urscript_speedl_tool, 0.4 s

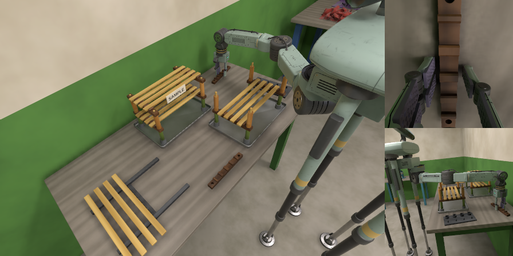R 116 771 1208, 0 100 0, 82 0 -57, 39. Base. Camera 1552, -7 73 68, 100 10 0

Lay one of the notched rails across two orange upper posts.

speedl(in_tool([0.000, 0.000, 0.002, 0.00, 0.00, 0.00]), a=5)
rq_move(255)
set_base([0.000, 0.000, 0.000])
